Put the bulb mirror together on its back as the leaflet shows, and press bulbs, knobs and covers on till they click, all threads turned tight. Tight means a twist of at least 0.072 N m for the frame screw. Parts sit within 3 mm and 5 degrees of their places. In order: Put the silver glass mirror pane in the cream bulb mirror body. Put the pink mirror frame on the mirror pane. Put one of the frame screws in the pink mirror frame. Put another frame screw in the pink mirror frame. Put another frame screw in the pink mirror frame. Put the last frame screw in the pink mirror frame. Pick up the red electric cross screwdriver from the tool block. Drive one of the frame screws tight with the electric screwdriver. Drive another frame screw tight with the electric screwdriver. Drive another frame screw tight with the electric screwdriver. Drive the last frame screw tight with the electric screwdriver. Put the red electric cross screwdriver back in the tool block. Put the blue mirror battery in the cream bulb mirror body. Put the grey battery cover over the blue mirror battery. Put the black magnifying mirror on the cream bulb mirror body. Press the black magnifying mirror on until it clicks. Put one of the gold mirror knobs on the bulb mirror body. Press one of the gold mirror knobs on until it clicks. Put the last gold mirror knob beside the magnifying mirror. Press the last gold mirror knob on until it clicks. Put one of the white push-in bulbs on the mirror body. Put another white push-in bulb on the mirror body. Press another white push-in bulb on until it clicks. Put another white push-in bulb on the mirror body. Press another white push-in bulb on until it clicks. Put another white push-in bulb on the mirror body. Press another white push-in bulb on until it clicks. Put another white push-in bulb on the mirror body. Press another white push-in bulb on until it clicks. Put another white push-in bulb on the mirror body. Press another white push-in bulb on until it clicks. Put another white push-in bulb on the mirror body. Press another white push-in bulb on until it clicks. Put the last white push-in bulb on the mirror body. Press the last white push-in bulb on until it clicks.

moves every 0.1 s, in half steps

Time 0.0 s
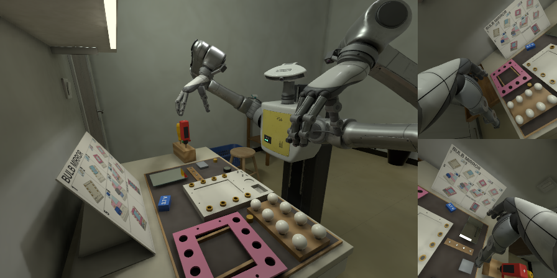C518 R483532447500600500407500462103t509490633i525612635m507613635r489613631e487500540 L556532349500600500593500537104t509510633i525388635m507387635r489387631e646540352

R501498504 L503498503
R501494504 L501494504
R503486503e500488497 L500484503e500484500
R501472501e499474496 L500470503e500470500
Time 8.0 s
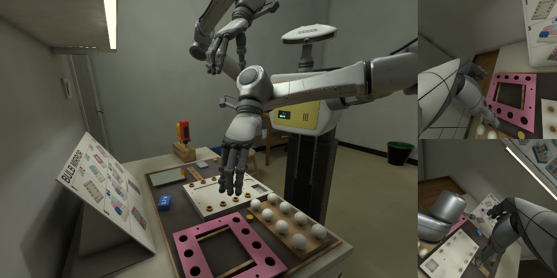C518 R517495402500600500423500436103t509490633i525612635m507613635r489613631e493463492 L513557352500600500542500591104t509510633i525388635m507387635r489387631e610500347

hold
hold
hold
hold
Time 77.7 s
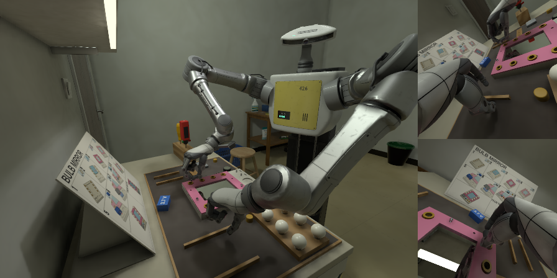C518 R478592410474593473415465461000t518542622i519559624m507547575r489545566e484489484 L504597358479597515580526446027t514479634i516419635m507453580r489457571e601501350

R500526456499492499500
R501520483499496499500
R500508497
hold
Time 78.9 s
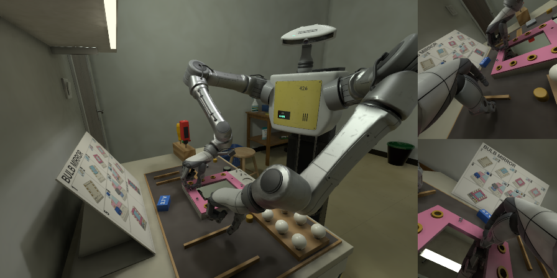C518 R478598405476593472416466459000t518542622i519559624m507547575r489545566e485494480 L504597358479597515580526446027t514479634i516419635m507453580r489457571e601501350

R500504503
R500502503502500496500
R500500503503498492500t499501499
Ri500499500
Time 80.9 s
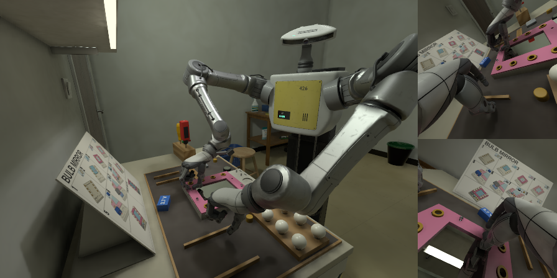C518 R478599405480594473415470458001t518538622i519564624m507546579r489544571e485494481 L504597358479597515580526446027t514479634i516419635m507453580r489457571e601501350

R500490503
R503484506
R506478521501502499500
R508478544501506499500
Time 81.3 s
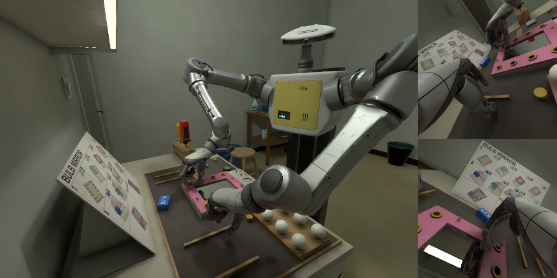C518 R478595408480594474414470458001t518538622i519564624m507546580r489544571e484492483 L504597358479597515580526446027t514479634i516419635m507453580r489457571e601501350

R516484576503510494500
R519494600505516490500
R522506611503518489500
R521516607503516489500e484502542
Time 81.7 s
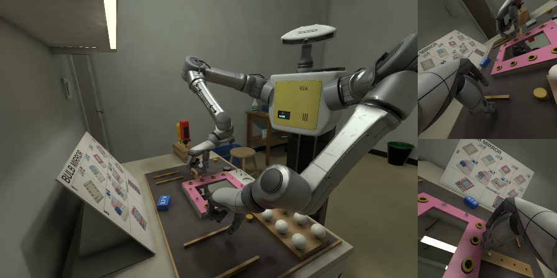C518 R482594425483596477409475466001t518538622i519564624m507546580r489544571e481488493 L504597358479597515580526446027t514479634i516419635m507453580r489457571e601501350

R517530577505512490500e488516522
R509536541503508494500
R504526516
hold
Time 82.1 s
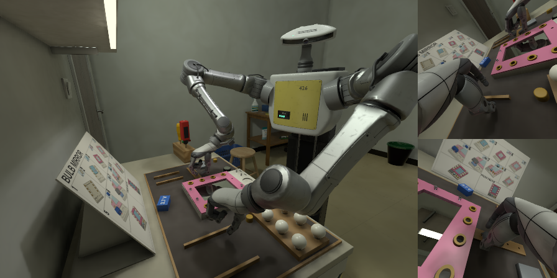C518 R484601436486597479406480471001t518538622i519564624m507546580r489544571e479492496 L504597358479597515580526446027t514479634i516419635m507453580r489457571e601501350

R503498503
R503498503
hold
hold
hold
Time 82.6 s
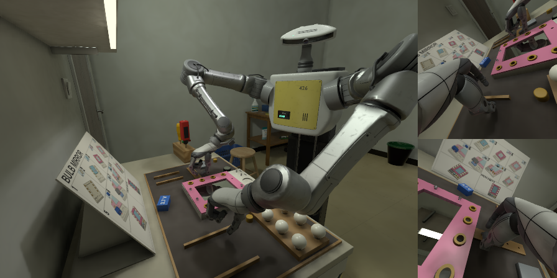C518 R484601436486597479406480471001t518538622i519564624m507546580r489544571e479492496 L504597358479597515580526446027t514479634i516419635m507453580r489457571e601501350

R501500501
hold
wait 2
R503506497
R504514493
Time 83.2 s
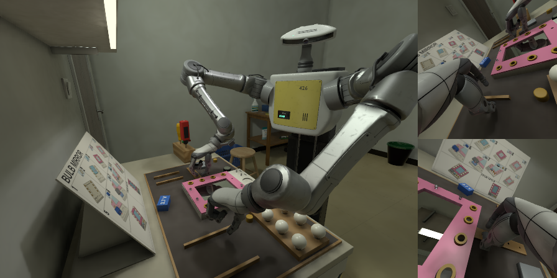C518 R484602435486597479406480471001t518538622i519564624m507546580r489544571e479493495 L504597358479597515580526446027t514479634i516419635m507453580r489457571e601501350

R503518494
R503514500
R501508501
R501502501500500500500
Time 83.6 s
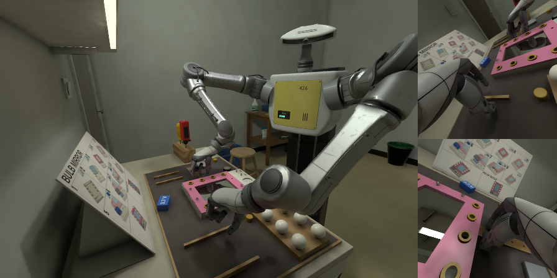C518 R485604435486597479406480471001t518538622i519564624m507546580r489544571e479495494 L504597358479597515580526446027t514479634i516419635m507453580r489457571e601501350

R501500501t500500501i500498500
Rt501503501i501495500
hold
Rt501504500i501495500
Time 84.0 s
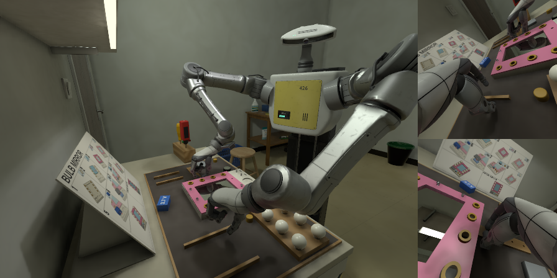C518 R485604435486597480406480471000t518540622i519561624m507546580r489544571e479495494 L504597358479597515580526446027t514479634i516419635m507453580r489457571e601501350

Rt500501500i500499500
Rt500502499i500498498m500501499r500500498
Rm500500497r500500497
R501500501498500507500t500502499i500497498r500500497
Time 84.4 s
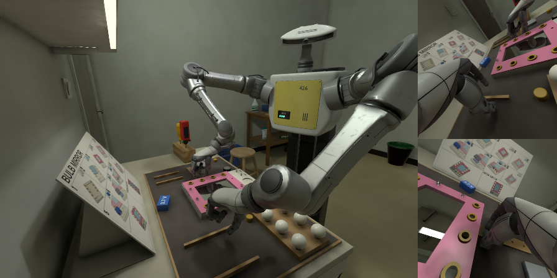C518 R485604435485597480406480471000t518541622i519560623m507547578r489544569e479495494 L504597358479597515580526446027t514479634i516419635m507453580r489457571e601501350

R501498501495500515500i500497500m500500497r500500497
R503498503494500522500
R506498503494500522500
R506494503494500520500t500502500m500500499
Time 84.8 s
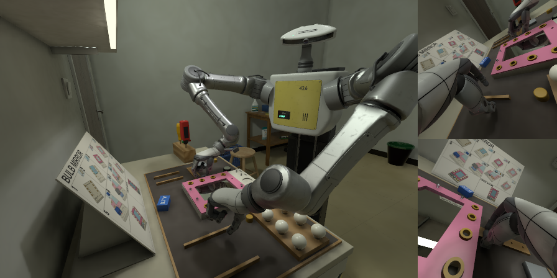C518 R484604435474593476410467472000t518542622i519559624m507547576r489544567e480499489 L504597358479597515580526446027t514479634i516419635m507453580r489457571e601501350

R504488502495500515500
R503482503t500502500
R501474501498500504500
R501460501
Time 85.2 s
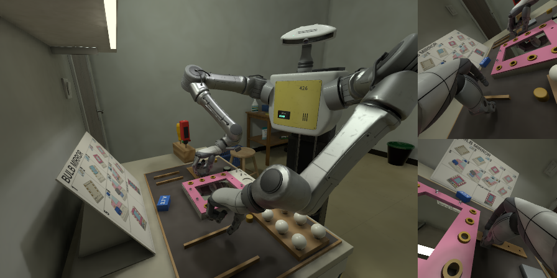C518 R485600435467591474412460473000t518542622i519559624m507547575r489544567e481499487 L504597358479597515580526446027t514479634i516419635m507453580r489457571e601501350

R510450499
R543452490501502499500
R576462478502502496500e527480453
R596478471503500494500
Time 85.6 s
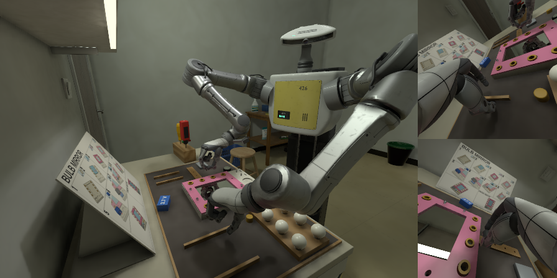C518 R495591432468591475411462473000t518542622i519559624m507547575r489544567e484493484 L504597358479597515580526446027t514479634i516419635m507453580r489457571e601501350

R603492469502500496500
R603504469502500496500
R596514473502500496500e560520411
R571524483502500496500e556514425
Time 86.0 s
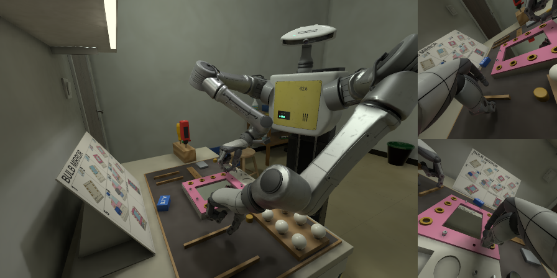C518 R515593426471593476410465473000t518542622i519559624m507547575r489544567e494497467 L504597358479597515580526446027t514479634i516419635m507453580r489457571e601501350

R543528490e541510448
R517520498e521510475
Re504500493
hold
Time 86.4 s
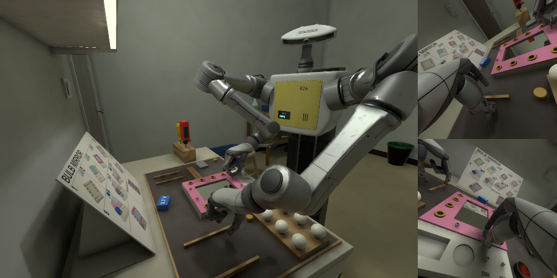C518 R518596425471593476410465473000t518542622i519559624m507547575r489544567e500498459 L504597358479597515580526446027t514479634i516419635m507453580r489457571e601501350

hold
R501500501
R501502501
R501504501
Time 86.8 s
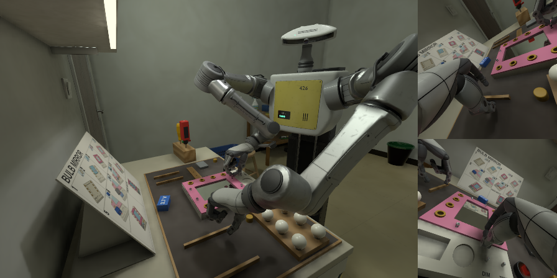C518 R519596424471593476410465473000t518542622i519559624m507547575r489544567e500498459 L504597358479597515580526446027t514479634i516419635m507453580r489457571e601501350

hold
R501504504
R501506504
R501506504
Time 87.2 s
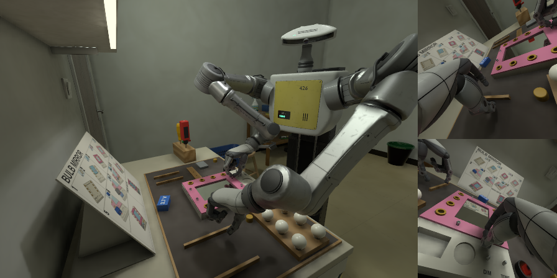C518 R519598425471593476410465473000t518542622i519559624m507547575r489544567e500500459 L504597358479597515580526446027t514479634i516419635m507453580r489457571e601501350

R501506501
R503504503502498496500
R501500504503498492500t500502499
R501498504t500501500i500499500
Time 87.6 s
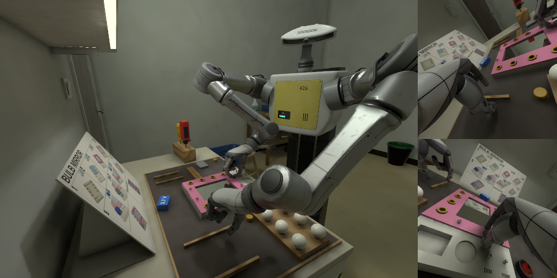C518 R519599425475594477409469472000t518542623i519559624m507547575r489544567e499500460 L504597358479597515580526446027t514479634i516419635m507453580r489457571e601501350

R501498504500500497500t500500499i500501500
Rt500499500
Ri500501500
Rt500499500i500501500
Rt499497500i499503500
Ri499504500
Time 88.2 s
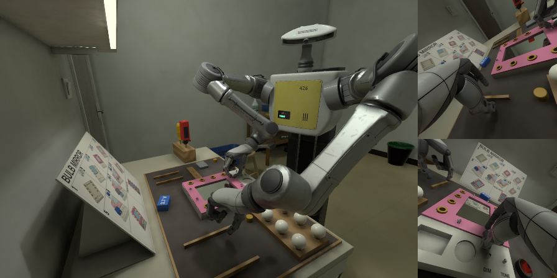C518 R519599425475594477409469472000t518540623i519561624m507547575r489544567e499499460 L504597358479597515580526446027t514479634i516419635m507453580r489457571e601501350

Rm500500502r500500502
Rr500500503
Rm500500502r500500504
Rm499500502
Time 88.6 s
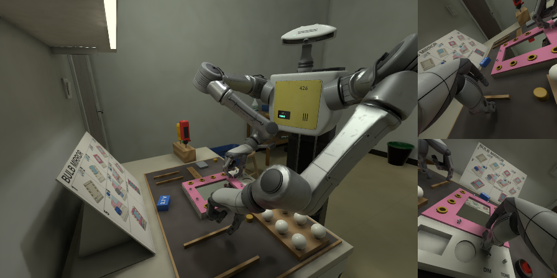C518 R519599425475594477409469472001t518538623i518565624m507547577r489544570e499499460 L504597358479597515580526446027t514479634i516419635m507453580r489457571e601501350

R500496503m499500502
Rm500500502
Rm500500502
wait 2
R500492503
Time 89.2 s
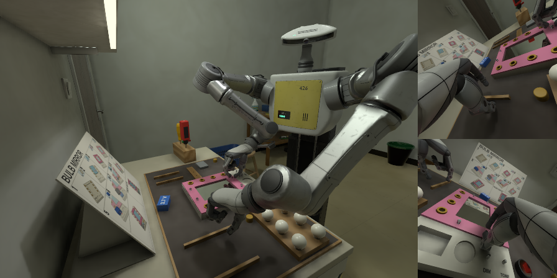C518 R519598425475594477409469472001t518538623i518565624m507546579r489544571e498499460 L504597358479597515580526446027t514479634i516419635m507453580r489457571e601501350

R500480503m500501501
R500458503
R503442503
R501456504
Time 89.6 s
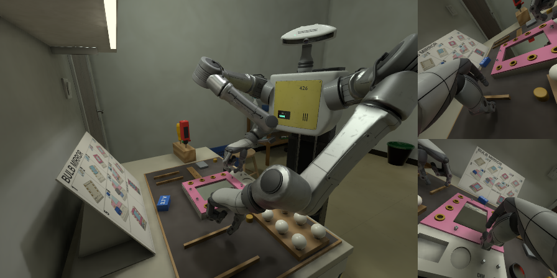C518 R519593425475594477409469472001t518538623i518565624m507547580r489544571e498492462 L504597358479597515580526446027t514479634i516419635m507453580r489457571e601501350

hold
hold
hold
R501498501
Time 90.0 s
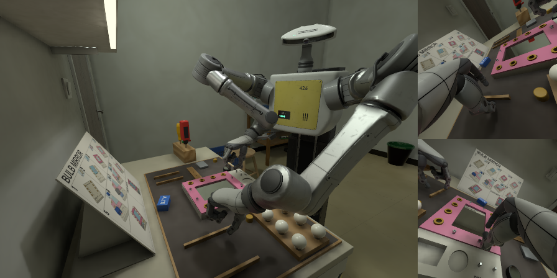C518 R519589425475594477409469472002t518538623i518565624m507547580r489544571e498491463 L504597358479597515580526446027t514479634i516419635m507453580r489457571e601501350

hold
Rt499496503i500505504m500500504r500499501
Rt496483510i498520511m499502520r500498514
Rt493466512i503536512m497524545r499508540
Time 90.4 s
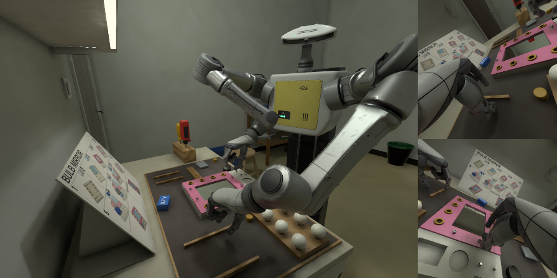C518 R519589425475594477409469472010t516533627i518572630m507546587r489542574e498490463 L504597358479597515580526446027t514479634i516419635m507453580r489457571e601501350

Rt493460507i505539506m496557549r497548557
Rt495468500i507526499m500554532r499567545
Ri505512498m502537510r501559519
Rm503519500
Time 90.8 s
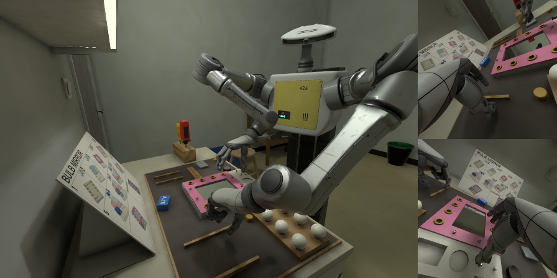C518 R519589425475594477409469472098t509492633i524611635m505602635r488603633e498490463 L504597358479597515580526446027t514479634i516419635m507453580r489457571e601501350

Rr501511498
Rt500499500r500504499
Rm500502500
R500494503t501506501i500498500m500497500r500499500
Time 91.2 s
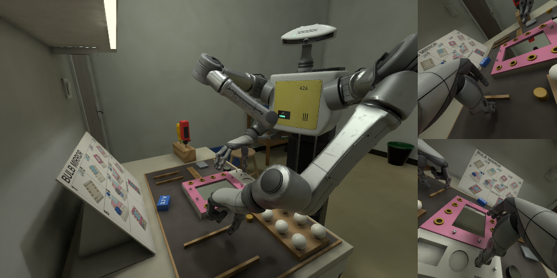C518 R519589425475594477409469472103t509490633i525612635m506613635r489613631e498490463 L504597358479597515580526446027t514479634i516419635m507453580r489457571e601501350

R500474503t501509501i500495500m500493500r500495500
R500448503500502500500t502511501i500492500m500490500r500492500
R500420503500510497500t502511500i500491500m500490500r500490500
R501400501500518494500t502511500i500490500m500490500r500489500
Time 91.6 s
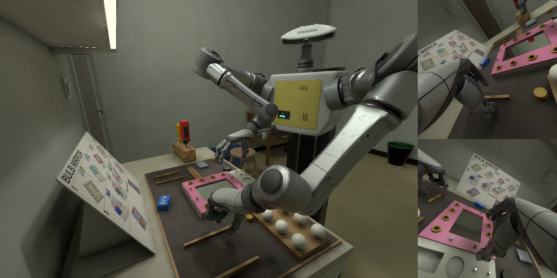C518 R519579425475594478408470474085t511502634i525603635m506603635r489605631e498482467 L504597358479597515580526446027t514479634i516419635m507453580r489457571e601501350

R501392501500526492500t502511500i500490500m500489500r500489500
R497392503500532492500t501506500i500490500m500489500r500489500
R490392510502536490500t501505500i500494500m500495500r500495500
R481398523502536490500i500494500m500495500r500495500
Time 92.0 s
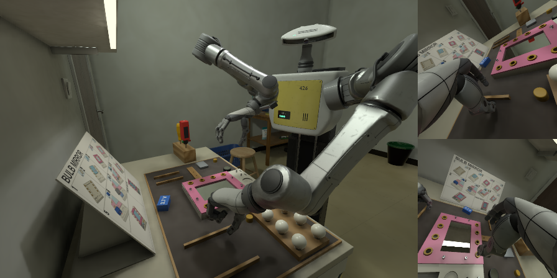C518 R519560425476595482404474491064t512511634i525592635m506591635r489593631e499468477 L504597358479597515580526446027t514479634i516419635m507453580r489457571e601501350

R464418547502536490500i500498500m500499500r500496500e493444575
R450442566500538489500t500503500i500498500e492446585
R439466579500538489500t500499500e479470588
R433484587502538490500t500503500i500497500m500499500
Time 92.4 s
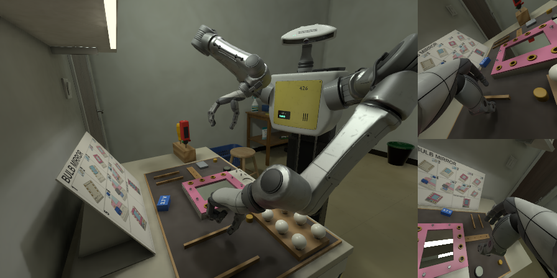C518 R509544437481597488403483520058t513514634i525589635m506589635r489588631e496458494 L504597358479597515580526446027t514479634i516419635m507453580r489457571e601501350

R431496590502538490500t500499500i500499500
R432500588502536490500
R432500588503536492500t500499500
R433500587503536492500e477518593
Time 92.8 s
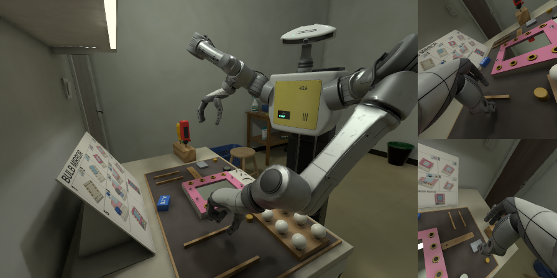C518 R495544455485599494411490544057t513514634i525588635m506588635r489588631e489461514 L504597358479597515580526446027t514479634i516419635m507453580r489457571e601501350

R433500587502538490500e483518593
R433500587502538490500e487520592
R433498587503536492500
R433498587503536492500
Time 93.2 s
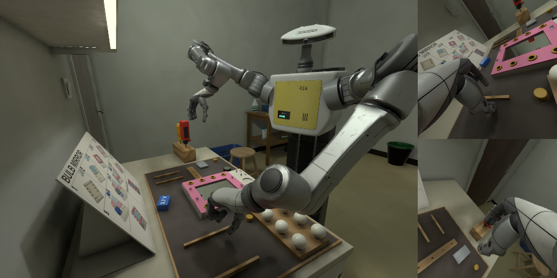C518 R482544473492600498425495565057t513514634i525588635m506588635r489588631e486464534 L504597358479597515580526446027t514479634i516419635m507453580r489457571e601501350

R433498587500536492500
R435500586500536492500
R436502587502534493500
R439504581503530494500e508520555
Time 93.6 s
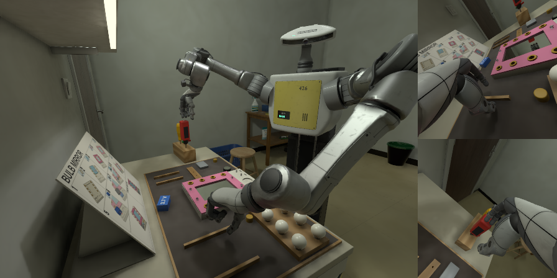C518 R470544489498600499441500581057t513514634i525588635m506588635r489588631e487470552 L504597358479597515580526446027t514479634i516419635m507453580r489457571e601501350

R451508565502520496500e507514540
R469512543
R487508521
hold
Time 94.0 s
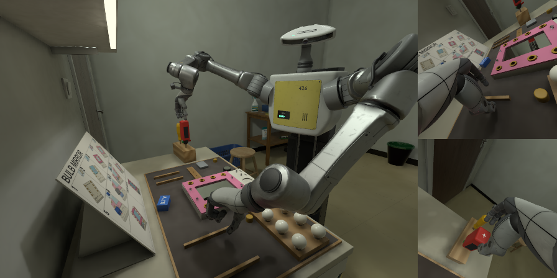C518 R460547501501600499451501587057t513514634i525588635m506588635r489588631e488473560 L504597358479597514580526446027t514479634i516419635m507453580r489457571e601501350

hold
R504498499
hold
hold
hold
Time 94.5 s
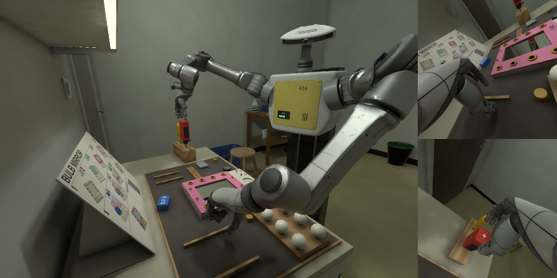C518 R460547501500600500451500587057t513514634i525588635m506588635r489588631e488473560 L504597358479597515580526446027t514479634i516419635m507453580r489457571e600501350

R504496499
hold
hold
hold
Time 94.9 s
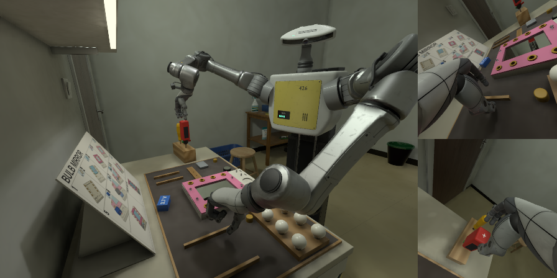C518 R460546501500600500451500587057t513514634i525588635m506588635r489588631e488473560 L504597358479597515580526446027t514479634i516419635m507453580r489457571e600501350

R504522502
R503548503
R503560503499502501500
R503556500
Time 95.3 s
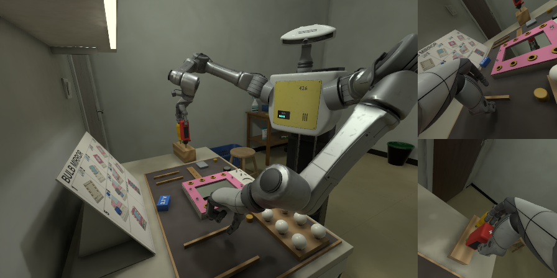C518 R460556501500600499451501587057t513514634i525588635m506588635r489588631e486475558 L504597358479597515580526446027t514479634i516419635m507453580r489457571e601501350

R503544500
R503530500
R504514502
hold
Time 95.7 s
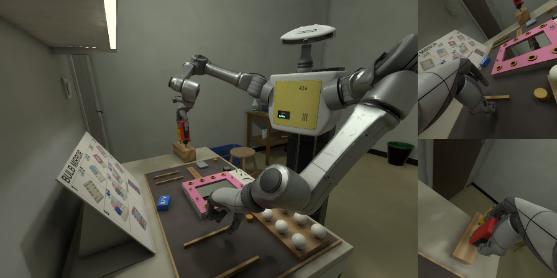C518 R460562501500600499451501587057t513514634i525588635m506588635r489588631e485478557 L504597358479597515580526446027t514479634i516419635m507453580r489457571e601501350

hold
Rt500502500i500498500m500499500r500498500
Rt501505500i500495500m500495500r500495500
Rt501508500i500491500m500492500r500492500
Rt502510500i500490500m500489500r500490500
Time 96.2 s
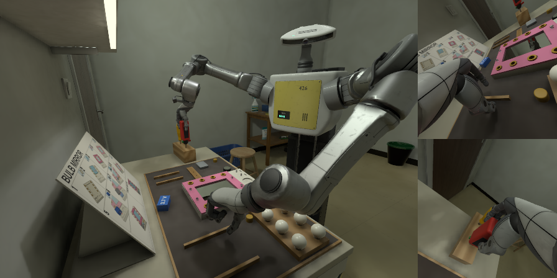C518 R460562501500600499451501587049t513518634i525583635m506584635r489584631e485478557 L504597358479597515580526446027t514479634i516419635m507453580r489457571e601501350

Rt502510500i500490500m500489500r500490500
Rt500508499i500495500m500498500r500495500
Rt502524494i499488497m500496498
Rt504540486i498481494m500493497r500494498
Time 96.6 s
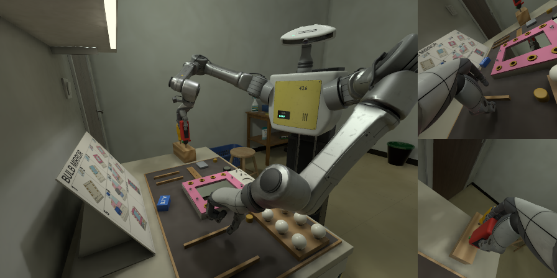C518 R461562501500600499451501587038t514522634i525577636m506578636r489576632e485478557 L504597358479597515580526446027t514479634i516419635m507453580r489457571e601501350

R503496500t504541484i498478493m500490496r500493498
R501484501t505542484i497475492m500486496
R501466501t504541484i497474492
R503444500t504541484e511480506
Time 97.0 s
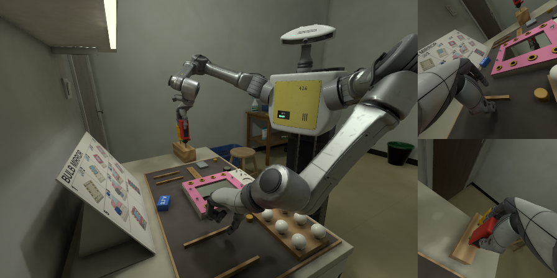C518 R460559501500600499452501587035t514525634i524577635m507577635r489576631e485477558 L504597358479597515580526446027t514479634i516419635m507453580r489457571e601501350

R503430500t505542483e514476506
R504422502t505542483i498475492e514478506
R506428497t504542483e511480503
R515446484t504542483
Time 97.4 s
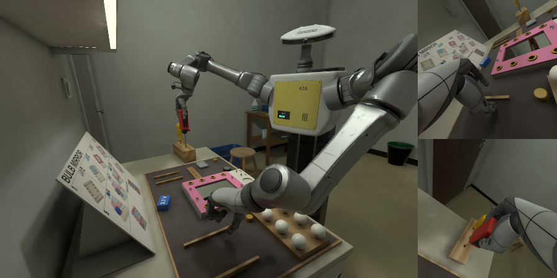C518 R461545501500600499452501587035t514525634i525576635m507577635r489576631e489473561 L504597358479597515580526446027t514479634i516419635m507453580r489457571e601501350

R528466466500498500500t504542483
R546482441500490500500t504542483
R561490421500482500500t504542483
R569494410500478500500t504542483e486476412
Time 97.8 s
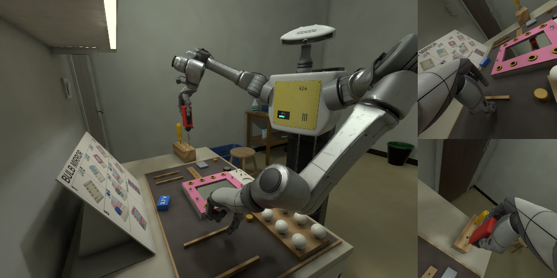C518 R467541493500600499448501585035t514525634i525576635m507577635r489576631e487469552 L504597358479597514580526446027t514479634i516419635m507453580r489457571e601501350

R571496409500476500500t504542483e490474405
R569496410500474500500t504542483e495478404
R568496412500472500500t504542483e498482404
R569496413501472499500t504542483e502484402
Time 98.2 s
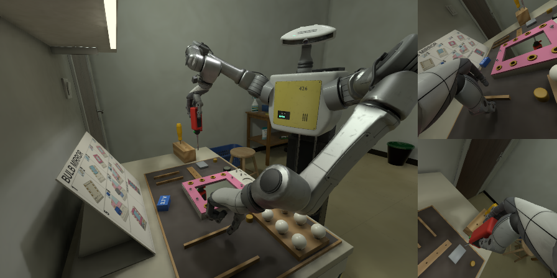C518 R480541474499600499434500575035t514525634i525576635m507577635r489576631e486464533 L504597358479597515580526446027t514479634i516419635m507453580r489457571e601501350

R569496413499474499500t504542483e506486401
R568498412499474499500t504542483e512490401
R569498410499472499500t504542483m499487496e516492400
R568496412500472500500t504542483e522494403
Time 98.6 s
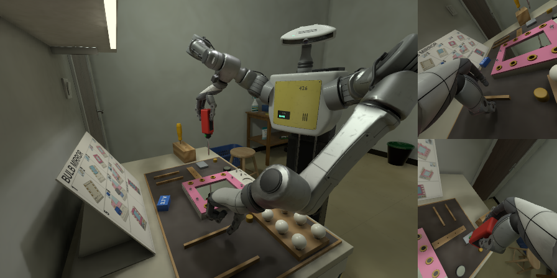C518 R496541453500600500419500559035t514525634i525576635m507577635r489576631e489461512 L504597358479597515580526446027t514479634i516419635m507453580r489457571e601501350

R568496412500474500500t504542483e526496405
R568498412499474499500t504542483e530498406
R568502412499472499500t504542483e533502409
R565514417499472499500t504542483e533510412
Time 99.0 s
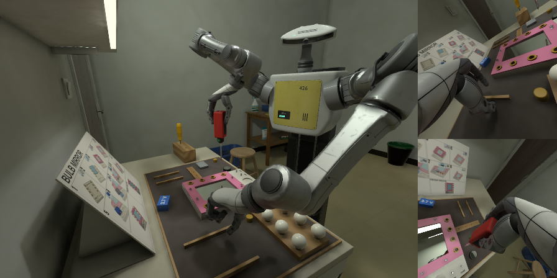C518 R510541435500600501409500542035t514525634i525576635m506577635r489576631e495460493 L504597358479597515580526446027t514479634i516419635m507453580r489457571e601501350

R559528426499474499500t504542483e530520417
R538538450497484500500t503542483
R519540477t503542483
R504526496t503542483
